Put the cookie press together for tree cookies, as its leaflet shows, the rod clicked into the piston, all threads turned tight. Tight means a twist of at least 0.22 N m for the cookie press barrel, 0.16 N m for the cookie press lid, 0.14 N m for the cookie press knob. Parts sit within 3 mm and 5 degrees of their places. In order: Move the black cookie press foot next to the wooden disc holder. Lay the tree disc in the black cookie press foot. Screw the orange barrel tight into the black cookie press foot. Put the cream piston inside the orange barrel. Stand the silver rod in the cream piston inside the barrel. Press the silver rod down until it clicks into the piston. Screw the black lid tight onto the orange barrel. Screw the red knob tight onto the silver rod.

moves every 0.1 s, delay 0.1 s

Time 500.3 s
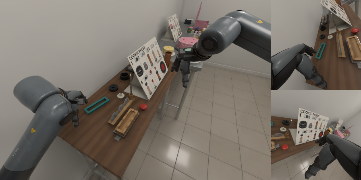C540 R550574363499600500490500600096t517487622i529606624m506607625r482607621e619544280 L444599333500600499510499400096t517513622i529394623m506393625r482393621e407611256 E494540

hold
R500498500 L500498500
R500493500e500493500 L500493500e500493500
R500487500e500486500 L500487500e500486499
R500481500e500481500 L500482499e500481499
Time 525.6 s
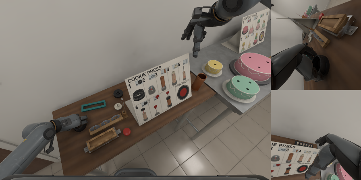C553 R558570362499600500496500600096t517487622i529606623m506607625r487540567e620542276 L421669319489592537411507455059t516494624i527418625m506420625r486457557e395596210 E500553

L513507509500505499500e503510513 B499500524
R497500500500499500500 L513507509500505499500 B499500524
R497500500 L514507508499504499500 B500500525
R497500501 L514507508499504499500 B500500525
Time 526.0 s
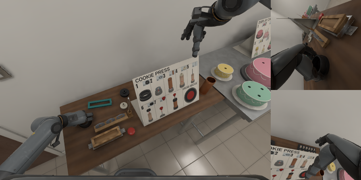C553 R557570362499600500496500600096t517487622i529606623m506607625r487540567e620542277 L428669324491592538408507461059t517494624i527418625m506420625r486457557e395599216 E500553

L514507509499505499500 B500500525
L515507509499505499500 B500500525
L515507508500505499500 B500500525
L516507508500505499500 B499500525
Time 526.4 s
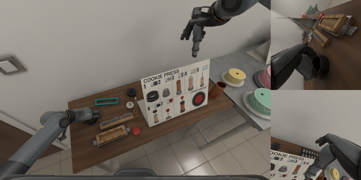C553 R557570362499600500495500600096t517487622i529606623m506607625r487540567e620542277 L436669329494592538406507468059t517494624i527418625m506420625r486457557e396602223 E500553

L516507508499505499500 B499500525
L516507508499505499500 B500500525
R498500501 L516507507499505499500 B500500525
L516507507499505499500 B500500525
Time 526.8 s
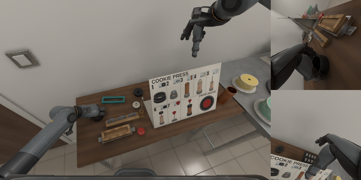C552 R557570362499600500495500600096t517487622i529606623m506607625r487540567e620542277 L444669334497592539403507475059t517494624i527418625m506420625r486457557e398605230 E500553

L517507507499505499500 B500500525
L516507506499505499500 B500500525
L517507506499505499500 B500500525
L517507506499505500500 B500500524
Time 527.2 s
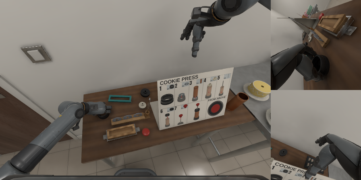C553 R557570363499600500495500600096t517487622i529606623m506607625r487540567e620542277 L453669338500592539402508483059t517494624i527417625m506420625r486457557e400607237 E500553

R499500500 L517507505500505500500t506464495m500520493 B499500524
L517507505500505499500 B499500523
R500500499 L517507505499504499500 B500500523
L517506504499504499500 B500500523
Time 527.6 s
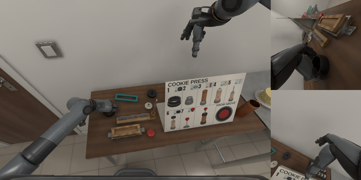C553 R557570362499600500495500600096t517487622i529606623m506607625r487540567e620542277 L462669341503592539401507490059t516494624i527418625m506420625r486457557e403609244 E500553

L516506504499505499500 B500500522
R500500501500501500500 L517507504499505499500e510505511 B500500522
L516507504499504499500 B500500521
R500500500 L516506503500504499500 B500500520
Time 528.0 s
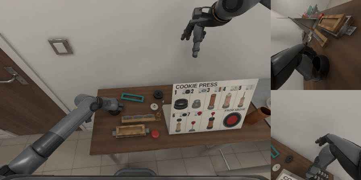C553 R558570362499600500496500600096t517487622i529606623m506607625r487540567e620542276 L471669344505592538400507497059t516494624i527418625m506420625r486457557e406611249 E500553

R500500501 L516506503500505499500 B500500520
R500500501 L516507503499505499500 B500500519
R501500501 L516506502499504499500 B500500519
L516506502499504499500 B500500518
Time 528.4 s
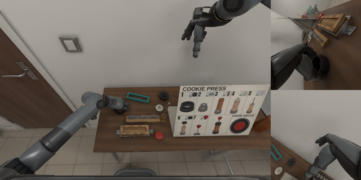C552 R558569362499600500496500600096t517487622i529606623m506607625r487540567e621542276 L478669346508592538400507504059t516495624i527418625m506420625r486457557e410612255 E500553

R501500501 L515506502499504499500 B499500517
R502500500 L515506502499504499500 B499500516
R502501500500501500500 L515506501500503499500 B500500516
R501501500 L515506500500503498500 B500500515
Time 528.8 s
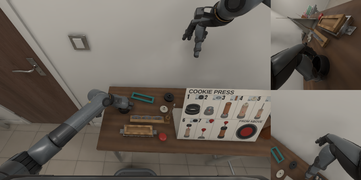C552 R559569362499600500496500600096t517487622i529606623m506607625r487540567e621541275 L486669347510592537401506509059t517495624i527418625m506421625r486457557e413613259 E500553

R501501501 L514506501499503498500 B500500514
R502500501 L514506501499503499500 B500500513
R502500500 L514506500499503499500 B500500512
R502501500 L513506500499503498500 B500500511
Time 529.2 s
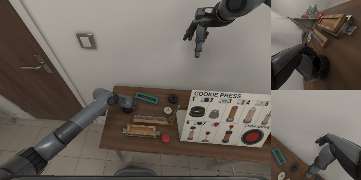C552 R560569361499600500497500600096t517487622i529606623m506607625r487540567e622541275 L492669347511592537401506514059t516496624i527419625m506422625r486457557e416613263 E500553

R503501501500501500500 L512506500499503498500t505462495m500517495 B500500510
R503501501 L512506500499503498500 B500500509
L512506500499503498500 B500500508
R502501501 L511506500 B500500507
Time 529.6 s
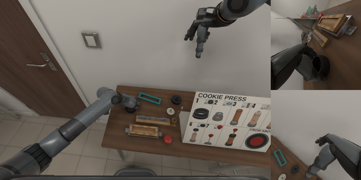C552 R561569361499600501498499600096t517487622i529606623m506607625r487540567e622541274 L496669348513592536402507518059t516497624i527420625m506423625r486457557e419613266 E500553

R503501501 L511506500499502499500t506460495i499518497m500515495 B500500507
R504501501 L510506500 B500500506
R504501501500501500500 L509506500499502498500 B500500504
R504501501 L509506499 B500500503
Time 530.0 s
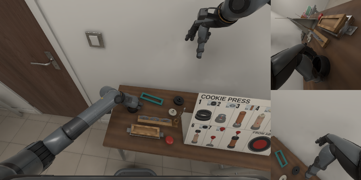C552 R562569361499600501498499600096t517487622i529606623m506607625r487540567e623541273 L500669348513593536402506520059t516498624i526421625m506424625r486457557e421613268 E500553

R504501500 L509506499 B500500502
L507506499499501498500 B500500502
R503501501 L506506499
R503501501499501500500 L505506499499501498500
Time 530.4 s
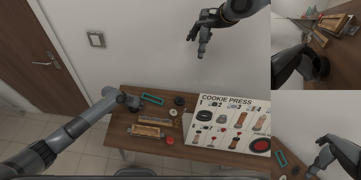C552 R562569360500600501499499600096t517487622i529606623m506607625r487540567e623540272 L502669348514593535402506521059t516498624i526421625m506424625r486457557e422613268 E500553

R504501501 L506506499
hold
hold
hold
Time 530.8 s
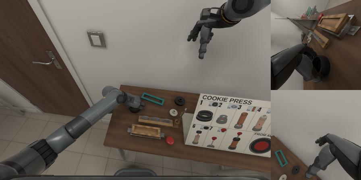C552 R563569360500600500500500600096t517487622i529606623m506607625r487540567e623540272 L503669348514592535403506522059t516498624i526421625m506424625r486457557e422613269 E500553

L504506499499501498500
hold
hold
R497511496t500502501i500498501m500498500 L501500501500500500500t505467497i499513498m500511496
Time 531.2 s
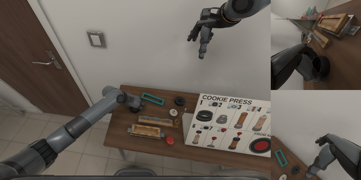C552 R563569360500600500500500600096t517487622i529606623m506607625r487540567e623540272 L503669348514592535403507522059t516498624i526421625m506424625r486457557e422613269 E500553

R491523491500501500500t500507502i499493501m500492500 Lt502488501i500505500m500504499
R485534484500502500500t500511502i499489501m500488500 L501500501t500501500i500500501m500499500
R479540479500503500500t500511501i499488500m500488500 L500499499t499502500i500499500
R476543477500503500500t500512500i499489500m500488500 L499499499t499502500i500499500m500499500
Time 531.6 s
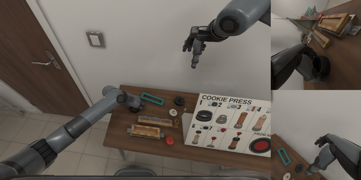C553 R558580354500600500502500600085t517496624i528596625m506597625r487540567e623541270 L502669347514593535403506522062t516500624i527420625m506422625r486457557e421613268 E500553

R475544476500502500500t500510500i499488500m500488500 L498498499t500502500i500498500m500498500
R476543476500502500500t500510500i499488500m500488500 L498494498t500504500i501494500m500494500r500500501
R477543477501503500500t500511500i499489500m500488500 L498489496499499500500t501508500i501485500m500483500r500501505
R478543477501503500500t500510500i500495500m500495500 L497482493496496501500t501511498i501485500m500479500r500503506
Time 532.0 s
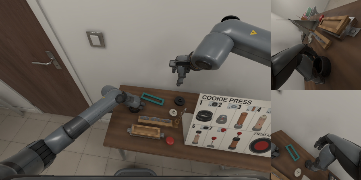C553 R547600344500600500506500600057t517509624i527581625m506582625r487540567e623547272 L502667347514593535403507522071t516504624i527415625m506418625r486457557e421613268 E500553

R478543477500503500500t500498500i500499500 L496476493491491502500t501507499i501489500r500502507
R478543478500503500500t500506499i500494499m500495499r500500499 L493474499482483502500t501502499i501494499r500501505
R479545478500502500500t500500499i500498500m500497500r500499500 L490476508474476502500t500498501
R481546480500502501500t500504500 L488480516471473500500t500496502r500500502
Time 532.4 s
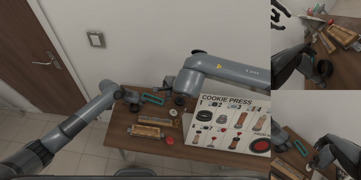C552 R538619334500600500510500599044t517515624i526575624m506576624r487540566e620558278 L499657345507598518400506502095t517511622i528400625m506399625r487460565e420612268 E500553

R483546483500503501500t500509499i500497500m500496499r500500499 L485484522470472497500i500499500
R488542488500503500500t500502500i500501500m500501500r500501500 L482487525471472494500t500497501
R492535493 L481490525472472491500
R496526497500501500500r500500501 L481493525473473487500
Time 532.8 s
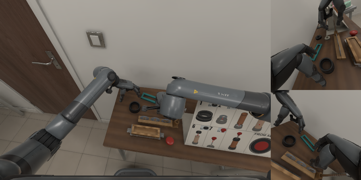C553 R531638327500600500514500599038t517520623i526574625m506575624r487540566e614572280 L492650353514596477409503459092t517508623i529399625m506399625r487460567e424610276 E500553

R499518499500501500500m500501500 L482496524475474485500
R501509500 L491504514480477485500
R501503500 L499512503485481487500
L503512496492489493500
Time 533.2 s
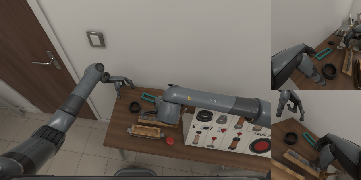C553 R531645327500600500515500599042t517518623i526576625m506576624r487540567e613576280 L488650360546578457431500428092t517507624i529399625m506399625r487460567e427609279 E500553

L504508495
hold
hold
hold
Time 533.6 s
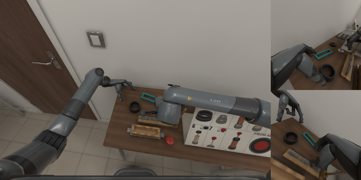C553 R531645327500600500515500599042t517518623i526576625m506576624r487540567e613576280 L489652359551574457435500424092t517507624i529399625m506399625r487460567e428611276 E500553

hold
R498507498t500503500i500497500m500498500
R497514497t500505500i500495500m500495500
R497518497 L500500500500500499500
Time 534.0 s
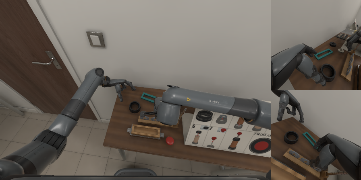C553 R531647326500600500515500599039t517519623i526575625m506575624r487540567e612577280 L489652359551575457435500424092t517507624i529399625m506399625r487460567e428611276 E500553

R498519498t500504500i500495500m500495500
R499520498t500503500i500495500m500495500
R500519499t500503500i500495500m500495500
R500517500t500503500i500495500m500495500
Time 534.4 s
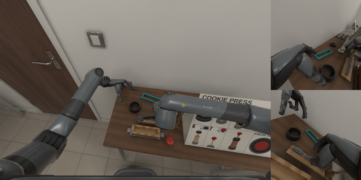C553 R530656325500600500515500599028t517524623i525568625m506569624r487540567e610581280 L489652359551574457435500424092t517507624i529399625m506399625r487460567e428611276 E500553

R500514500t500503500i500495500m500495500e497501503
R500508500t500504500i500495500m500495500e498497506
R500505500t500504500i500495500m500495500e498496506
Rt500504500i500495500m500495500 L500500500
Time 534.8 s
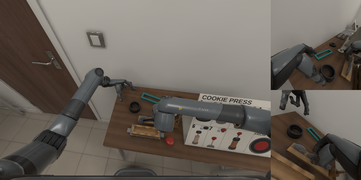C553 R530661325500600500515500599018t517528623i525562625m506562624r487540567e609582281 L489652359551574457435500424092t517507624i529399625m506399625r487460567e428611276 E500553

Rt500504500i500495500m500495500
Rt500504500i499495500m500495500
Rt500504500i499494500m500495500
Rt500504500i499494500m500495500
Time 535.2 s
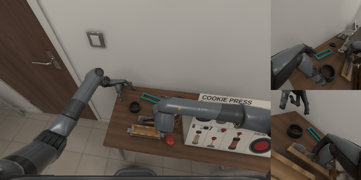C553 R530661325500600500515500599007t517533623i524556625m506556625r487540567e609581282 L489652359551574457435500424092t517507624i529399625m506399625r487460567e428611276 E500553

Rt500504500m500496500
Rt500504500m500497500
R500500500t500501500m500499500
Rt501513495i499491496m500494496r500500498
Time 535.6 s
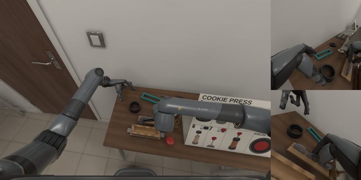C553 R530661325500600500515500599000t517536624i524552625m506552625r487540567e609581282 L489652359551574457435500424092t517507624i529399625m506399625r487460567e428611276 E500553

Rt503526488i499485493m500488492r500500497
R500498500t505534482i498481491m500484490r500500497
R500487500r500500497
R499475500502500500500i498480490r500500497
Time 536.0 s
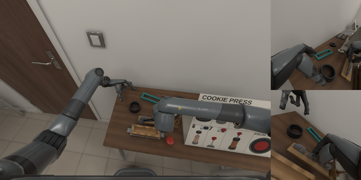C553 R530660325500600500515500599000t517539623i524551625m506551623r487540564e609581282 L489652359551574457435500424092t517507624i529399625m506399625r487460567e428611276 E500553

R498468500507500499500r500500497e503487505
R494464500512500498500r500500497e496472522
R491465501514500498500e483452542
R486472506514501498500r500501497e467448551
